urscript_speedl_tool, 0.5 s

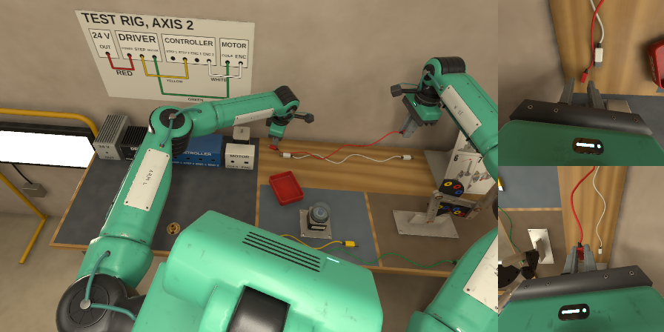R 504 636 651, 0 100 -1, -11 1 99, 12. L 136 802 762, 1 98 18, -32 17 -93, 26. Base. Camera 863, 3 79 62, 100 -4 0

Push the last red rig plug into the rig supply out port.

speedl(in_tool([0.000, 0.000, 0.000, 0.00, 0.00, 0.00]), a=5) # right
rq_move(255) # right
speedl(in_tool([0.000, 0.017, 0.083, -0.01, -0.01, 0.23]), a=5) # left
rq_move(195) # left
set_base([0.000, 0.000, 0.000])
